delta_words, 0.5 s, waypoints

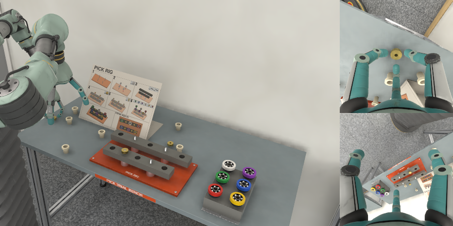R -307 525 874, 0 100 0, 2 0 100, 142, tips 0 -82 147, 71 41 147, -71 41 147. L -557 937 1470, 0 100 0, -43 0 90, 41, tips 0 28 146, 25 -15 146, -25 -15 146. Base. Camera 971, 3 52 86, 100 -6 0

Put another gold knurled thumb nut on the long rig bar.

R right 0 L down 18 tipaway 0 close 32t500484496i482511494m519511494 B500500500
